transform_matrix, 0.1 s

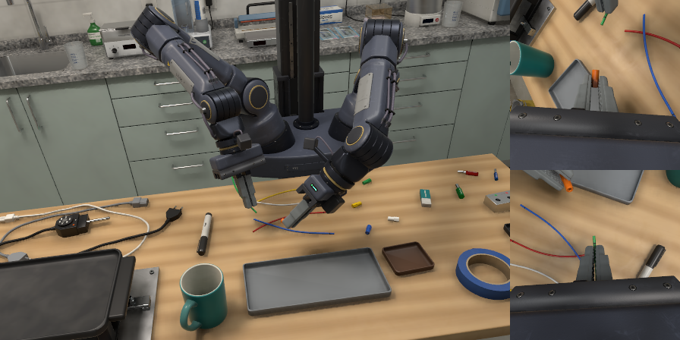R 492 -242 914, 38 17 -91, 41 -91 0, 3. L 576 -162 915, -3 -67 -74, -63 59 -51, 10. Camera 1241 -273 1486, -84 5 -55, 11 99 -7
right matrix: 0.829 0.408 0.382 0.492 0.369 -0.913 0.172 -0.242 0.419 -0.002 -0.908 0.914; gripper: 0.003
left matrix: -0.779 -0.627 -0.027 0.576 -0.450 0.588 -0.672 -0.162 0.437 -0.511 -0.740 0.915; gripper: 0.010

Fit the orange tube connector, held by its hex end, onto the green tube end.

right matrix: 0.829 0.408 0.382 0.492 0.369 -0.913 0.173 -0.242 0.419 -0.002 -0.908 0.914; gripper: 0.000
left matrix: -0.921 -0.377 -0.095 0.567 -0.189 0.650 -0.736 -0.189 0.339 -0.660 -0.670 0.910; gripper: 0.000
